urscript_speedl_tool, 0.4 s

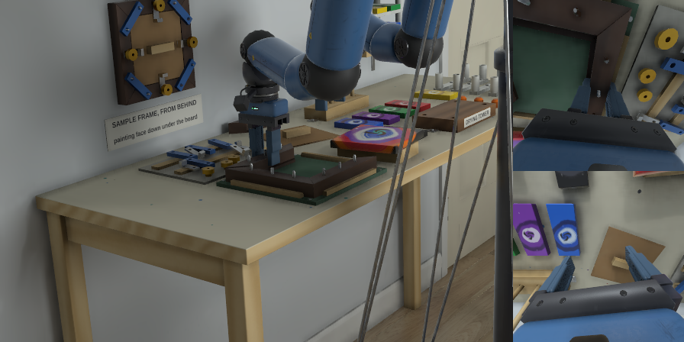R 152 421 2000, 0 100 0, -48 0 -88, 94. L -8 467 1694, 0 100 -1, -77 0 63, 31. Base. Camera 500, -2 28 96, 100 6 0

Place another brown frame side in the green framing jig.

speedl(in_tool([0.000, 0.000, 0.000, 0.00, 0.00, 0.00]), a=5) # right
rq_move(0) # right
speedl(in_tool([0.000, -0.001, 0.004, 0.00, 0.00, 0.00]), a=5) # left
rq_move(254) # left
set_base([0.000, 0.000, 0.000])
